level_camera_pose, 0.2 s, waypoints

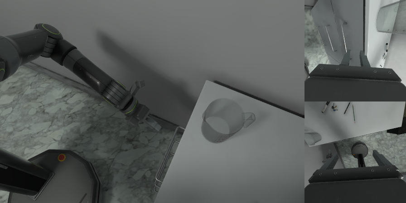R -22 453 -104, 0 100 0, -52 0 -85, 110. L 14 973 309, 64 69 -33, 55 -72 -43, 28. Camera 1219, 1 92 39, 100 -1 0
R494613224500600500448500415110 L504743327564569467555428457028

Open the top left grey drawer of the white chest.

L504756322560574471564433463028
